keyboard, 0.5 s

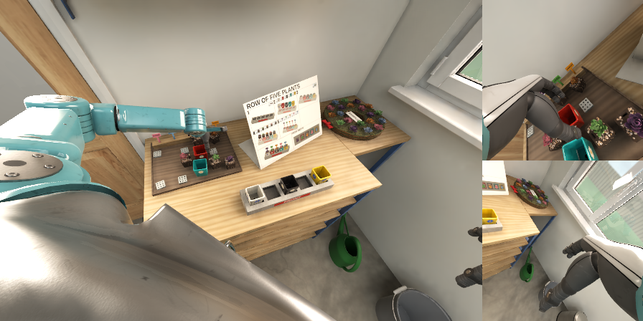R 429 362 61, 0 100 0, 77 0 64, 96, tips 15 -12 123, 21 106 124, 4 106 125. L -149 530 516, 3 100 0, 29 -1 -96, 71, tips 15 -3 124, 21 -90 125, 4 -89 125. Base. Head 32 52. Camera 655, 0 78 62, 100 0 0

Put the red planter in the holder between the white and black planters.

L> a30 f17 w13 j1
